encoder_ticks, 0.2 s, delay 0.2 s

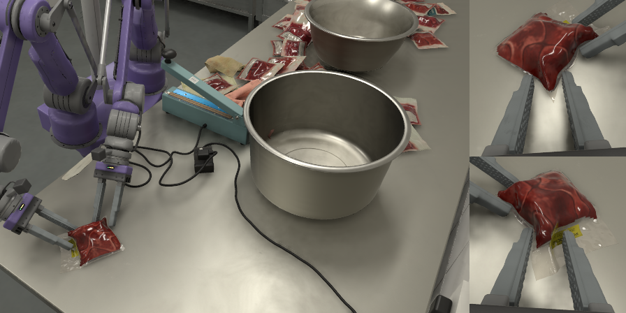R joints 66 20 132 60 89 85, 296 -518 15, 70 32 -63, 43 -90 2, 34. L joints -55 30 121 10 36 156, 325 -439 14, 27 -72 -64, -94 -35 0, 32. Torso joints 226. Camera 913 -787 803, -38 62 -69, 85 53 1
2804,2279,3545,2729,3056,3010,34,1423,2387,3423,2163,2462,3819,32,226

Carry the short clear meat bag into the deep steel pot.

2795,2282,3546,2721,3060,3021,27,1423,2390,3419,2165,2466,3815,29,226
